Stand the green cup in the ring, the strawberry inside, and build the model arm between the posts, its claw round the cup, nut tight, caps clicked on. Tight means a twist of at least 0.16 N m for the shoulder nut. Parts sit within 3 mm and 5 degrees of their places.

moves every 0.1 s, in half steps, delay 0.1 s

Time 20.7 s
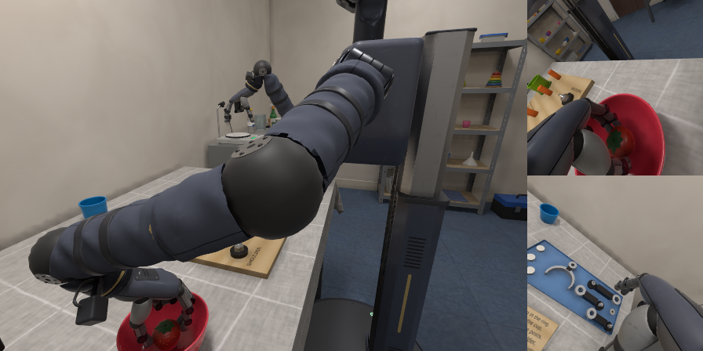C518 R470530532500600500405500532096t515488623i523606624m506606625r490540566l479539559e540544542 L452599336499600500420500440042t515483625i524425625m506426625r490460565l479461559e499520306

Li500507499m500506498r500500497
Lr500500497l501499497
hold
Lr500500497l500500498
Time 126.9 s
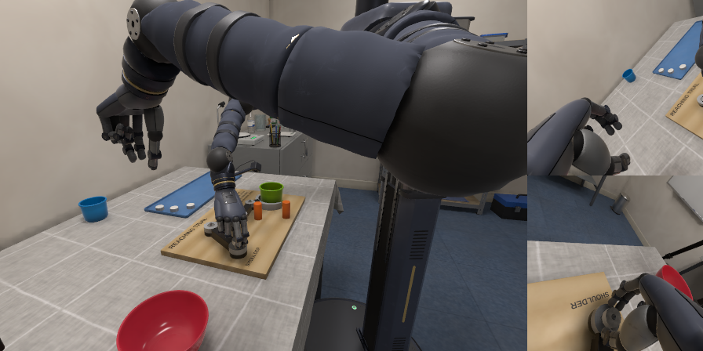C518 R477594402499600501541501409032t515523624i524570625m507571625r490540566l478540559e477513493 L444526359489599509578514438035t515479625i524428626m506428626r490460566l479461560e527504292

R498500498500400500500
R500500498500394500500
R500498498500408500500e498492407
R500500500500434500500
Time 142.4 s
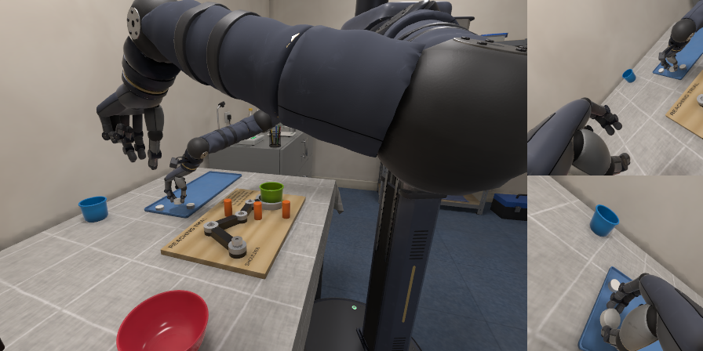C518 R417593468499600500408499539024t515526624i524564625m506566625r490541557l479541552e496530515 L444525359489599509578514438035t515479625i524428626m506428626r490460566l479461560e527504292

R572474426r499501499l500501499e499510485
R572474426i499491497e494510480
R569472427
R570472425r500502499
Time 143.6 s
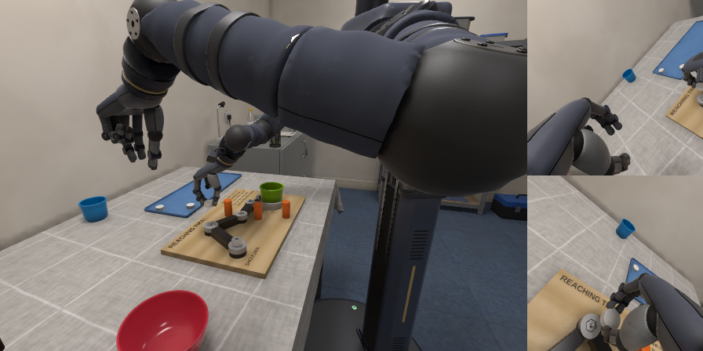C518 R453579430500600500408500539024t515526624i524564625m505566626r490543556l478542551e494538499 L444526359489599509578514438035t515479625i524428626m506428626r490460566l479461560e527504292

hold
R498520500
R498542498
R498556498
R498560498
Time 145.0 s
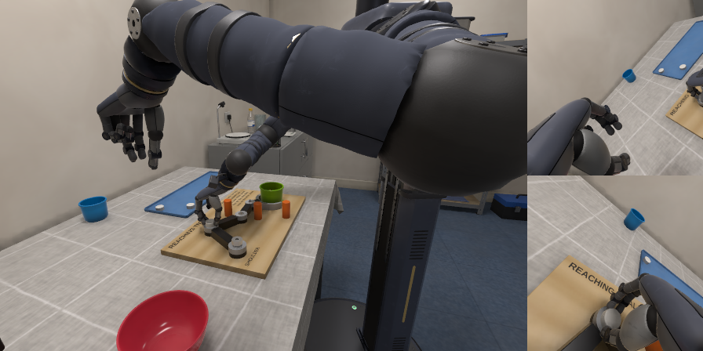C518 R453595429500600500408500539024t515526624i524564625m505565625r490543556l478542551e498543497 L444525359489599509578514438035t515479625i524428626m506428626r490460566l479461560e527504292

R503502505
R503502503
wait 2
R502502502t500514497i499494499m500493498
Rt500505499i500498499m500498499
R502500502t500499500i500501500m500501500
R502494502t500498500i500502500m500502500
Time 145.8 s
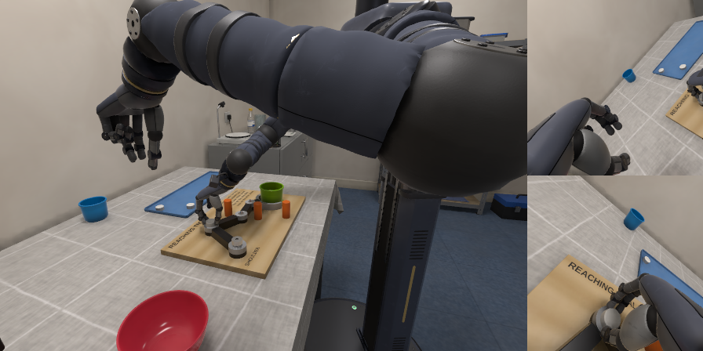C518 R453595430500600500408500539025t515525625i524564625m505566626r490543556l478542551e499543498 L444526359489599509578514439035t515479625i524428626m506428626r490460566l479461560e527504292

R502480502t500497500i500503500m500503500
R495466503t500496500i500504500m500504500
R475462519t500489500i500513500m500511500r500498504l501498502
R453470539t500491500m500511500l501497503
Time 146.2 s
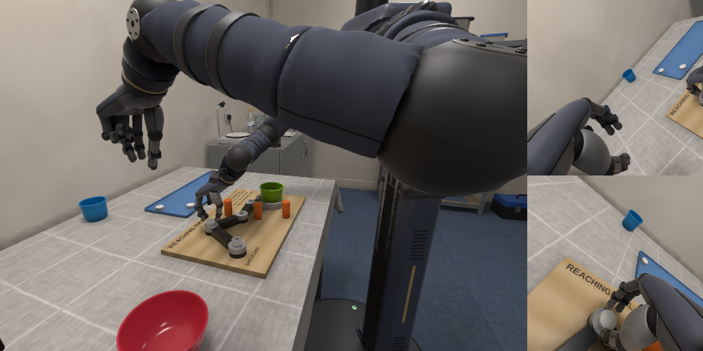C518 R453591430500600500408500539032t516522625i524568625m506569625r490543556l478542551e498542499 L444525359489599509578514438035t515479625i524428626m506428626r490460566l479461560e527504292

R435486555r500498507l500499504e486470538
R425502563m501503500r500500504l500499503e489470539
R422510567r500500502e495476534
R422512567r500500502l500500502e496478528
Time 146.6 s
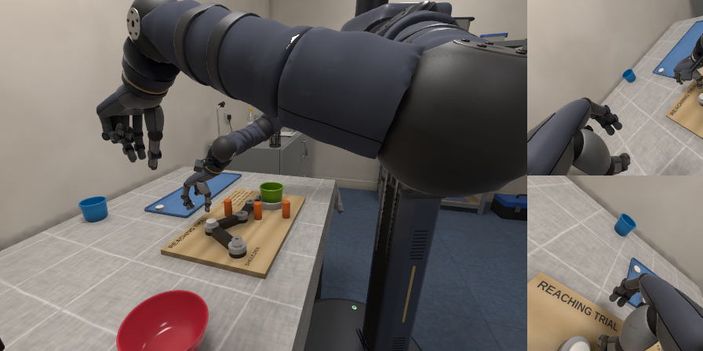C518 R440588441500600500408500539051t515514625i524579625m506580626r490541562l478540555e495536506 L444525359489599509578514438035t515479625i524428626m506428626r490460566l479461560e527504292

R420510566l500500502e493480521
R420510564r500500502e492480517
R422512567r500500502l501500502
R422510567
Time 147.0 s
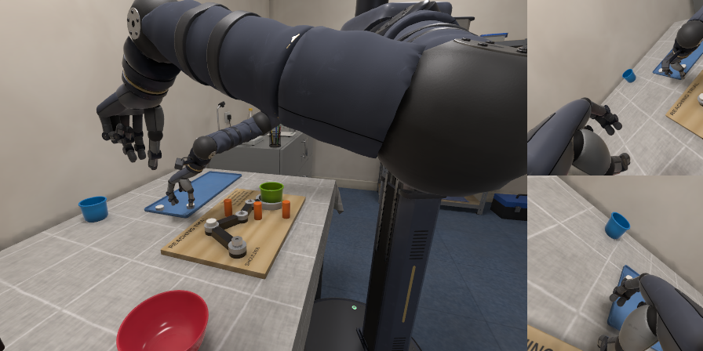C518 R423590455500600500408500539052t515513625i524580625m507580626r490541564l478539557e494531510 L444526359489599509578514439035t515479625i524428626m506428626r490460566l479461560e527504292

R422510567r500499501l501500502
R422510565l500500501
R425510561
R430510556
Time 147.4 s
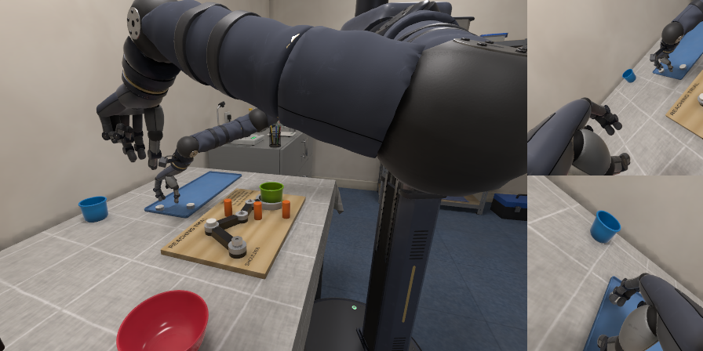C518 R406593470501600500408500539052t515513625i524580625m507580626r490540566l479539559e491528510 L444525359489599509578514439035t515479625i524428626m506428626r490460566l479461560e527504292

R445508545
R463506529
R483502513
hold
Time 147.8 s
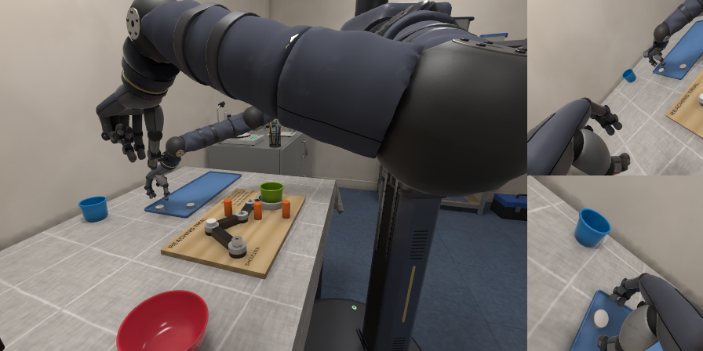C518 R394595480500600500408500539052t515513625i524580625m507580626r490540566l479539560e487526505 L444526359489599509578514439035t515479625i524428626m506428626r490460566l479461560e527504292

hold
hold
R500514502t500505500i500496500m500495500
R498528502i500495500
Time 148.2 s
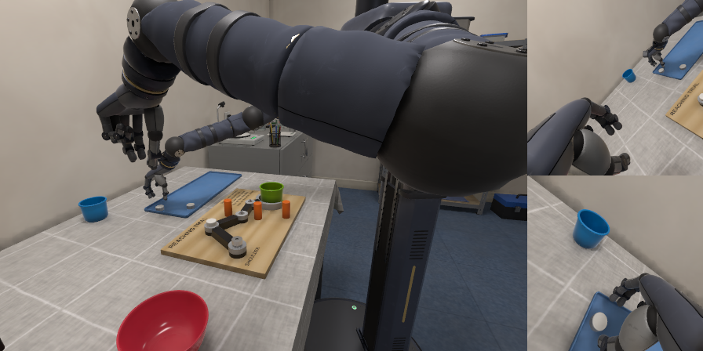C518 R393595480500600500408500539052t515513625i524580625m507580626r490540566l479539560e487526504 L444525359489599509578514438035t515479625i524428626m506428626r490460566l479461560e527504292

R498538500t499505500i500495500m500495500
R498542498t499504500i500494500m500494500
R500536500t500504500i500495500m500494500
R500524500t500504500i500494500m500494500
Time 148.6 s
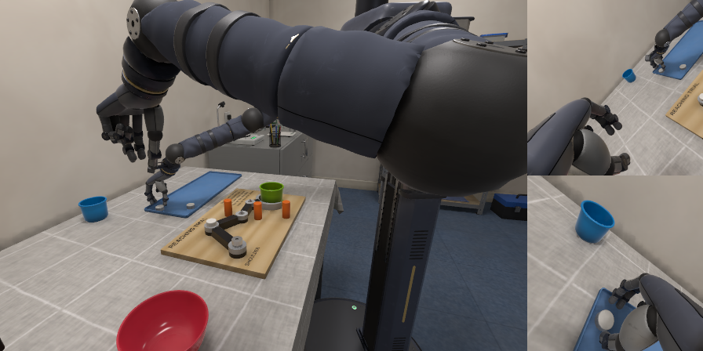C518 R393602480500600500408500539040t515519625i524574626m506574626r490540566l479539560e487528499 L444526359489599509578514438035t515479625i524428626m506428626r490460566l479461560e527504292

R500512500t500505500i500494500m500494500
Rt500505500i500494500m500494500
Rt500505500i500494500m500494500
Rt500501500i499494500m500499500
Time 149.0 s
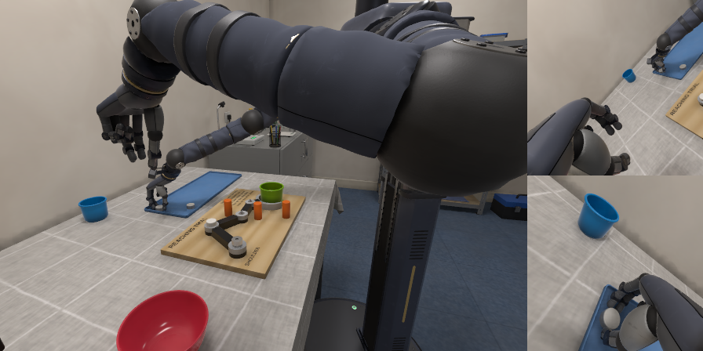C518 R393606480500600500408500539028t515523625i524566626m506566626r490540566l479539560e487529497 L444525359489599509578514438035t515479625i524428626m506428626r490460566l479461560e527504292

Rt500506498i499498499m500497498
Rt501513497i499496498m500495497r500501498l500500498
Rt502518496i499494498m499493497r500500497l501500497
Rt501514497i499494498m499494498r500500497
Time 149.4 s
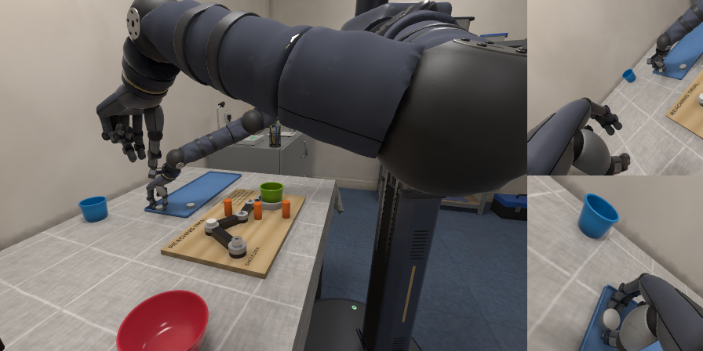C518 R393606480500600500408500539026t515524624i524565625m507565625r490540565l479539559e487529497 L444526359489599509578514438035t515479625i524428626m506428626r490460566l479461560e527504292

Rt501513497r500500497l501501497
Rr500500497
R500496500r500500497l500500498
R500480500r500500497l500500498e497488516
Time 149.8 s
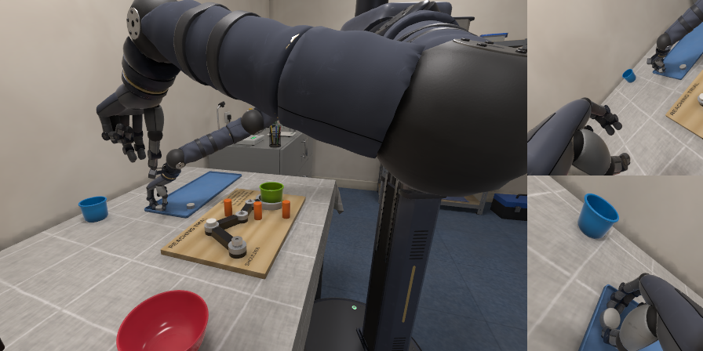C518 R393606480500600500408500539025t515525624i524565625m506565625r490540561l479540555e487529497 L444526359489599509578514438035t515479625i524428626m506428626r490460566l479461560e527504292

R502460500
R515434495500494500500r500501497l500501498
R533422489500486500500
R562438477500472500500t500513497m500493498l500501498
